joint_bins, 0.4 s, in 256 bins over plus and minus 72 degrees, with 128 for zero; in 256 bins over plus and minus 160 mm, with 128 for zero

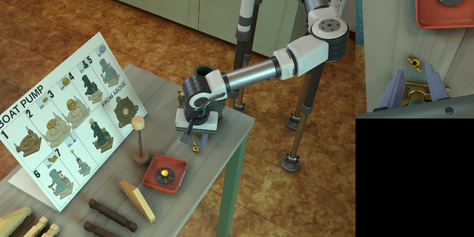R joints -23 91 102 84 81 81 -68, 764 -178 808, -12 -1 -99, 16 -99 -1, 34. Torso joints 623. Camera 1557 1 1787, -65 -19 -74, -29 96 0

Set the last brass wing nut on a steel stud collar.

129 125 130 126 130 126 129 79 128
